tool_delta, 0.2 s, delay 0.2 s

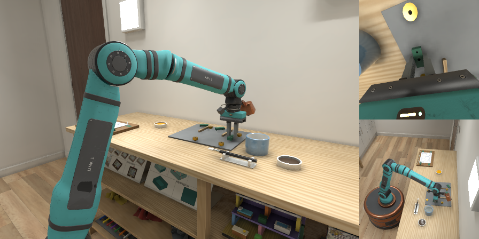R 244 307 930, 0 100 0, -76 0 65, 21. Base. Camera 1180, 0 23 97, 100 2 0

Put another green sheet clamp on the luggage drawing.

R517568479500500480479 B500500500
